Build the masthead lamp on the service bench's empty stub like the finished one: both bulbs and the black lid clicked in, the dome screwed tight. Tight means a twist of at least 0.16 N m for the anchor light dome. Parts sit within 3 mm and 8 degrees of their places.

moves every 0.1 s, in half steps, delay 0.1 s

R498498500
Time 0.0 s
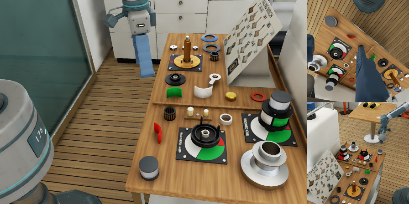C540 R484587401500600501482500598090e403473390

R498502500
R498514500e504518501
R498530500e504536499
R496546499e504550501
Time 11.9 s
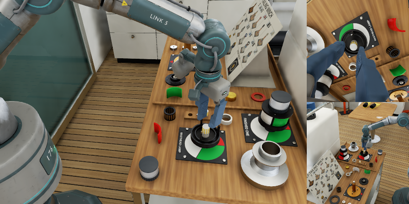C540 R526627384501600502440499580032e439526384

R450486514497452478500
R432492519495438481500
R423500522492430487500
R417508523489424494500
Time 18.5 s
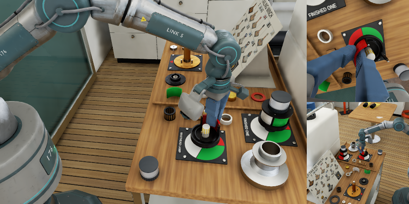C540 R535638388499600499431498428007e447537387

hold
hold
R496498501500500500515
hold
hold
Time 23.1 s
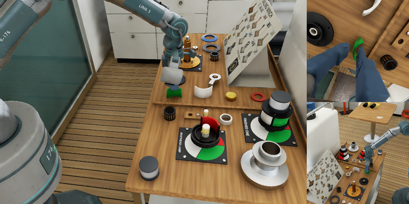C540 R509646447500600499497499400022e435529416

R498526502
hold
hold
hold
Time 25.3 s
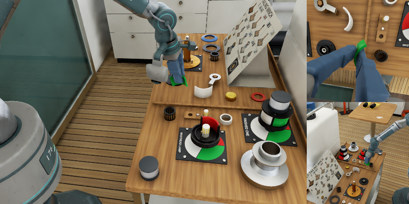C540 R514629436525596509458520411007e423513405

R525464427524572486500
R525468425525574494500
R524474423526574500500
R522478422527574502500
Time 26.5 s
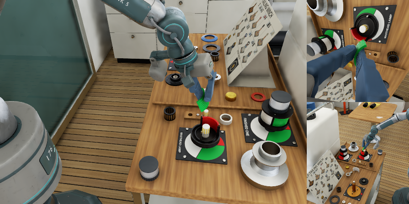C540 R529618389533594502420527554007e425512385

R512508435513566532500
R509512442510560535500
R507514452505550534500
R503520465503538530500
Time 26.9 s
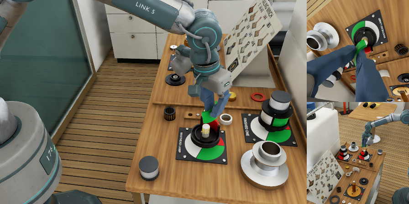C540 R532620377511599501448505585007e437524380

R501530478501524520500
R498546490
R498552500
R496544503
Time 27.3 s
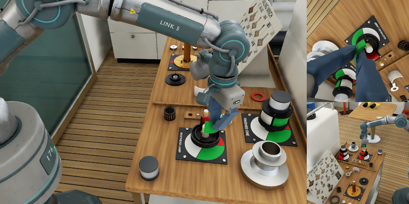C540 R533626372499600502461498592007e443532378

R496524503
R496510503
hold
hold
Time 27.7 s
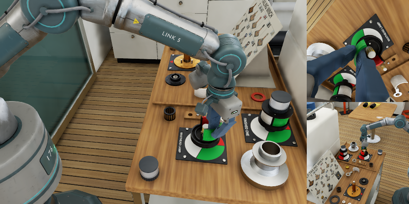C540 R533633372499600501460498592007e444534378

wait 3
R496496503
R497496505
hold
hold
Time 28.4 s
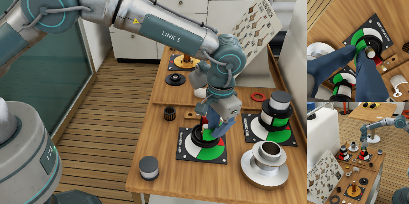C540 R533633373499600501460498592007e444534379

hold
R495506505
R493514509
R493518509
R495516507
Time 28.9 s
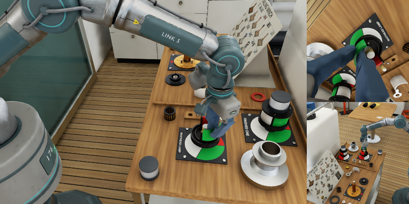C540 R532635374499600501460498592007e444534379

R496514503
R498512502502502498500
R498510500
R496508501
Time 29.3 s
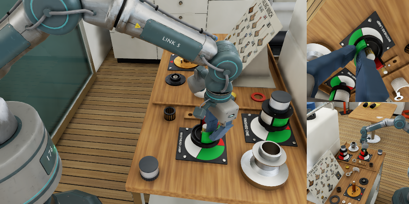C540 R532638374499600502461498592007e445535379

R498504502
R498500502
hold
hold
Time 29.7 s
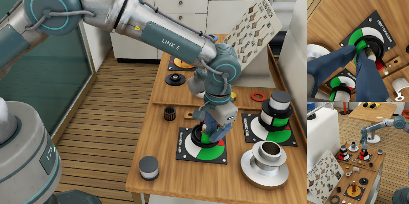C540 R532639374500600502461498592007e445535379

R496498503500498500515
hold
R496496503
R496494503
R498482502
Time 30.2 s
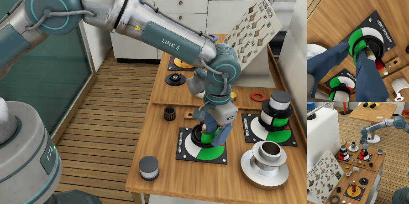C540 R532639375500600502460498592022e445535379

R498468502
R498446500
R496436503
R500442510499502492500
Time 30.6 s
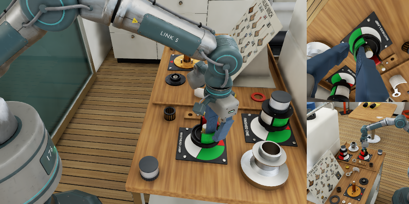C540 R532632375500600502460498592022e444533379

R504458524499506482500
R509470545501510465500
R512474565501512455500
R512478589506514450500
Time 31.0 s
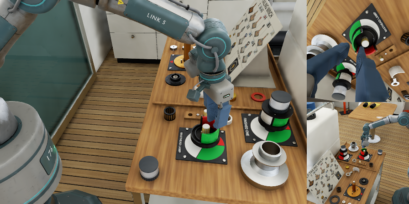C540 R534624382520598502466505594022e434521383

R515484607511518454500
R515492623515520467500
R515498633518522483500
R513506636519522495500
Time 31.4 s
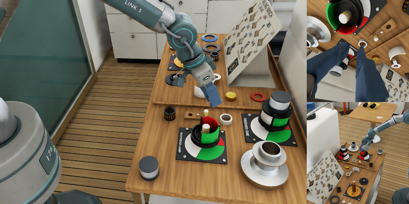C540 R537622405542590505481503598022e428515393

R513512634521522503500
R508522628515522518500
R505530619509520533500
R502540601501518544500
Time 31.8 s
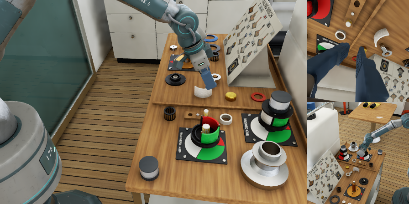C540 R539626428536593508495493600022e432520401

R501544581495518547500
R497548559493514544500
R494548541491510534500
R493540521495504521500
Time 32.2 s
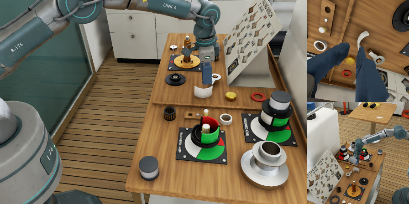C540 R539636445505600501508498600022e448550415

R495528507498502511500
R496512499
R498504498
hold
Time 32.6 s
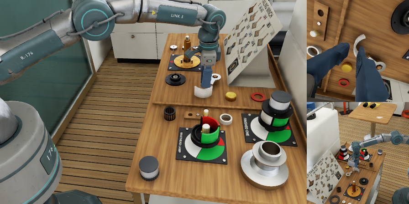C540 R539641446500600500509500600022e450557416

hold
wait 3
R497496494
hold
hold
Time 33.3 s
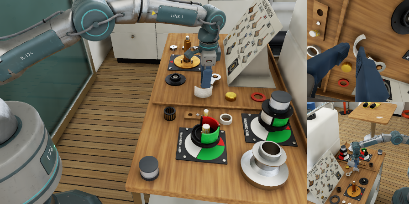C540 R539641446500600500509500600022e450557416

hold
R496506499
R492514499
R492526499
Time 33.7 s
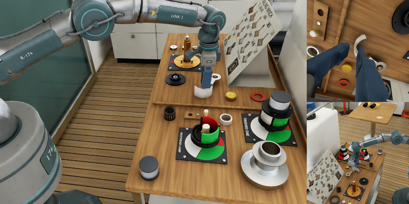C540 R539642446500600500509500600022e450557416

R494532501
R496536499
R495532497
R497520494
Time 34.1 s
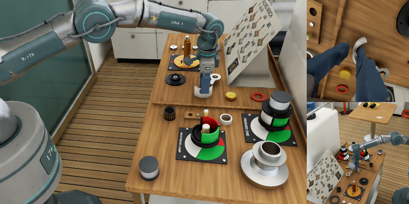C540 R538649446500600500509500600022e451559416

R497514494
hold
hold
hold
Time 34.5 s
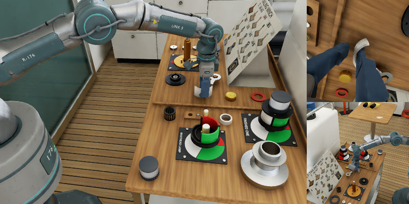C540 R538651445500600500509500600022e451560416

R498496498500498500478
hold
R498498498500500500500
hold
R496496499
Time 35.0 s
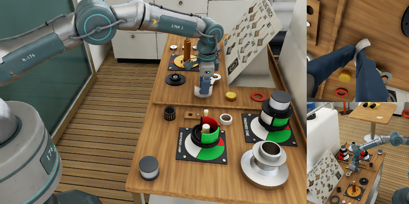C540 R538651445500600500509500600007e451560416

R495482497
R497464496502502498500
R496434488504508487500
R494412477508516476500
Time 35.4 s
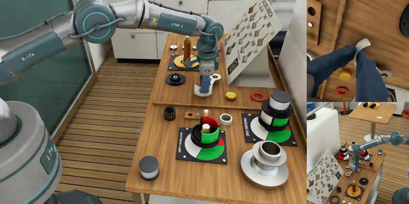C540 R538647445501600501510499600007e449553415

R491404459515528465500
R489416445518540461500
R485432433522550460500
R480440426523554466500
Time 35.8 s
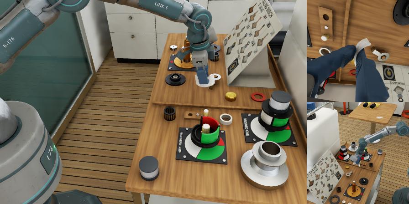C540 R537631437525596508529484594007e435525406

R476450415525560476500
R473458407524566488500
R470468401524570498500
R470474399525570504500
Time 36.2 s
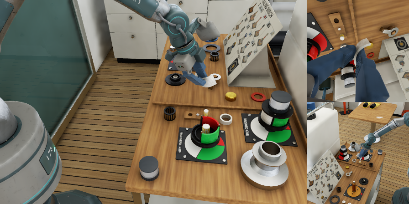C540 R533622422542590510558465574007e426514399

R468482400524570510500
R467488404521570517500
R468498410516566526500
R469502418512562535500
